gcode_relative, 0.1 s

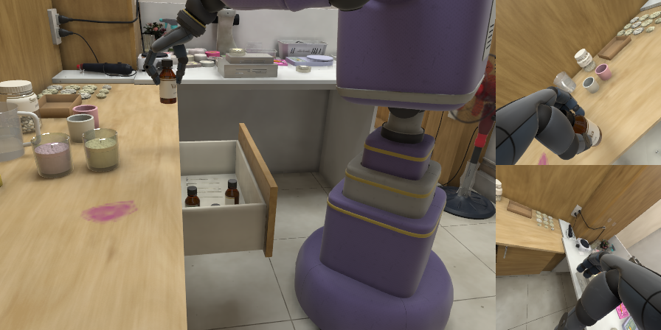R 406 78 550, 0 0 -100, 100 0 0, 83, tips 17 -11 104, 26 92 107, 7 92 107. L 402 625 360, -1 0 -100, -74 -67 1, 28, tips 16 -20 105, 26 -64 106, 7 -64 106. Camera -223 1226 544, 50 -76 -42, -82 -57 4

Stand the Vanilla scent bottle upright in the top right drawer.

T2 G91 G1 X-8.9 Y-3.9 Z-8.2 A-0.1 B0.2 C0.9 S13.4
